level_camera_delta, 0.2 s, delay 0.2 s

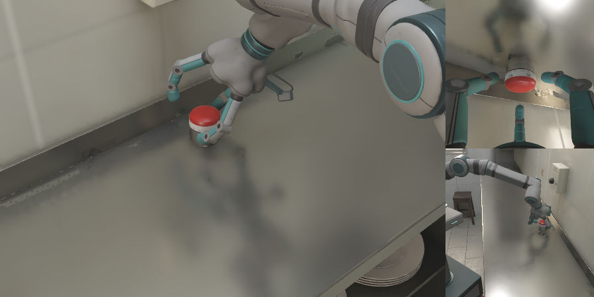R -49 689 973, -56 82 12, -59 -29 -75, 95, tips 0 -59 179, 52 31 179, -46 27 178. Camera 751, 0 63 78, 100 0 0

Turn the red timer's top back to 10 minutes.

R504491500500500500503t500500500i499499500m496502501
